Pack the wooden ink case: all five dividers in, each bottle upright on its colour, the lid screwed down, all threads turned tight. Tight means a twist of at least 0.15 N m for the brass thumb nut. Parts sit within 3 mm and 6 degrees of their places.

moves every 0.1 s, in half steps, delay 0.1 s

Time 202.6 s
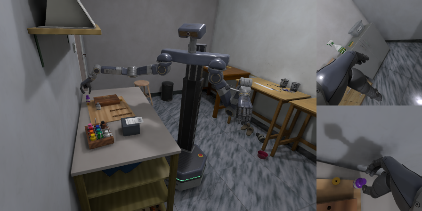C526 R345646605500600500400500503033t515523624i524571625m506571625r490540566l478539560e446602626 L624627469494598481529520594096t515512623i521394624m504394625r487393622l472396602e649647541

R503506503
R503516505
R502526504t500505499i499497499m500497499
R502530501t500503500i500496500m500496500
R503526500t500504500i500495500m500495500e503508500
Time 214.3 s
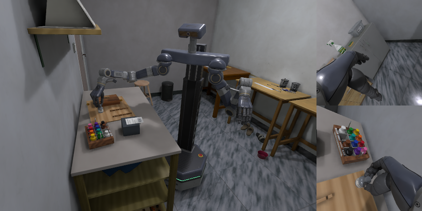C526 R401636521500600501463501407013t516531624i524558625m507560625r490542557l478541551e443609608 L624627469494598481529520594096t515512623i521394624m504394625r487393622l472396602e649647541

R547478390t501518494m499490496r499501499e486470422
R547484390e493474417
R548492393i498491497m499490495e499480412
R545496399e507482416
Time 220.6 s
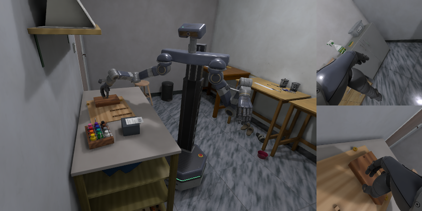C526 R392643585500600500431500573028t515525624i523568625m506568625r490540566l478539560e452615629 L624627469494598481529520594096t515512623i521394624m504394625r487393622l472396602e649647541

R482502582500542500500e504496511
R487508560500532500500
R492516540502520501500
R496514520502510501500
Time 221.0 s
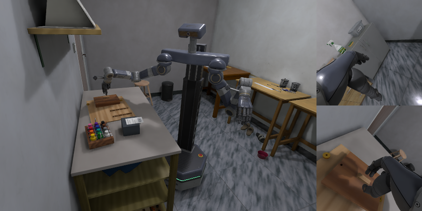C526 R388644601500600499455501589028t515525624i523568625m506568625r490540566l478539560e453615631 L624627469494598481529520594096t515512623i521394624m504394625r487393622l472396602e649647541

R501506508
hold
R503498500500500500500
hold
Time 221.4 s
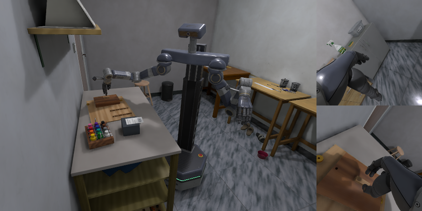C526 R388646603500600500457500590028t515525624i523568625m506568625r490540566l478539560e453616631 L624627469494598481529520594096t515512623i521394624m504394625r487393622l472396602e649647541

R501502498
R503510500m500499500
R503524500t500503500i500499500m500498500
R503536500t501511498i500495499m500495498r500500498l501501498
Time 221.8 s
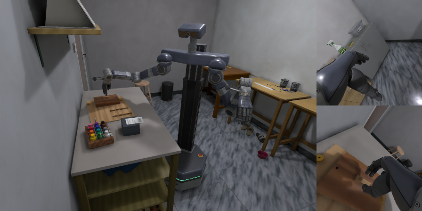C526 R388647602500600500457500590028t515525624i523568625m506568625r490540566l478539560e454617631 L624627469494598481529520594096t515512623i521394624m504394625r487393622l472396602e649647541

R502536501t500504500i500495500m500495500r501500500l501500500
R502524501t500503500m500496500r500500501
R502510501i500497501m500497501r500500501
R502502501t500502500i500496500m500496500
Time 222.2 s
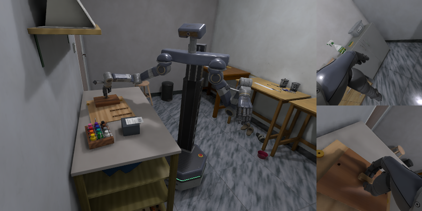C526 R388654602500600500457500590017t515531624i523563625m506563625r490540566l479539560e455620630 L624627469494598481529520594096t515512623i521394624m504394625r487393622l472396602e649647541

Rt500503500i500495500m500495500
Rt500501501m500501500
Rt500507498i499496499m500497498r500500499l500500499
Rt501516494i499493497m500493496r500500497l500500497
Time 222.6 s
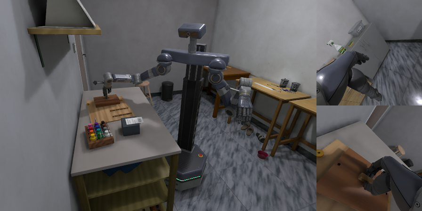C526 R388654602500600500457500590014t515532625i524560626m506561625r490540566l479539559e455620630 L624627469494598481529520594096t515512623i521394624m504394625r487393622l472396602e649647541

Rt502522491i498490495m499490495l501500497
Rr500500497
Ri498489496m499490496r500500497l501501497
hold
